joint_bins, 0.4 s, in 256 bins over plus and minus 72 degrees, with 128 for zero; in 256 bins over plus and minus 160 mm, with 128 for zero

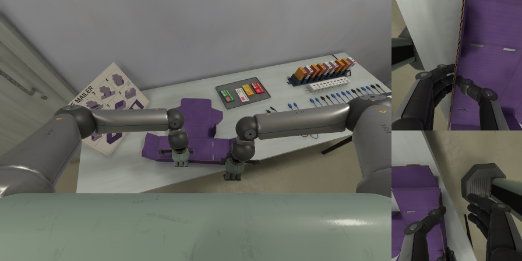R joints 69 38 -109 123 -71 -31 -8, 317 -157 98, 0 -1 -100, -100 0 0, 42, tips 0 -30 145, 23 29 147, 0 29 147, -23 29 147. L joints 59 23 -97 100 -76 -31 -15, 376 66 59, 0 0 -100, 100 -1 0, 0, tips 0 5 140, 23 -8 145, 0 -9 145, -23 -10 146. Torso joints 871. Base. Head 0 60. Camera 118 -1 801, 50 0 -87, 0 -100 0

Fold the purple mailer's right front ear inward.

128 128 128 128 129 128 127 87 128 128 128 128 128 128 128 128 128 128 128 128 128 128 128 128 128 128 128 0 128 128 128 128 128 128 128 128 128 128 128 128 128 128 128 128 128 128
